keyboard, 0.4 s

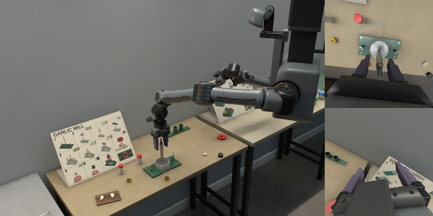R 302 779 2021, -48 58 65, 37 -54 76, 94. L -45 953 1532, 0 100 0, 84 0 54, 50. Base. Camera 1919, -2 43 90, 100 4 0

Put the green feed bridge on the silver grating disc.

L> r64 w1 q1
